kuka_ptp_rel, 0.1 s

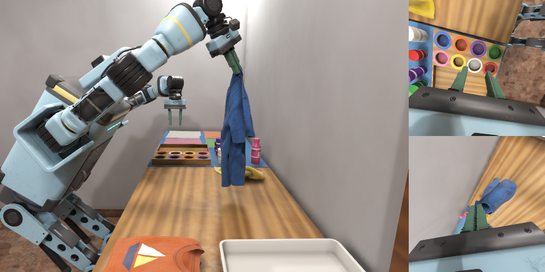R joints 159 21 -79 47 -86 99 -102, 651 -205 475, 49 18 -85, -61 -63 -48, 3. L joints 152 69 -94 122 115 -97 -33, 405 296 207, 1 -14 -99, -100 -2 0, 40. Torso joints 306. Base. Camera 529 -1118 455, 2 98 -22, 100 -2 2

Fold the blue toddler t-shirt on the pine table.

R: PTP_REL {A1 -0.20, A2 -0.10, A3 -0.52, A4 0.09, A5 -0.98, A6 -0.79, A7 -3.13}
R: GRIP(0.0)
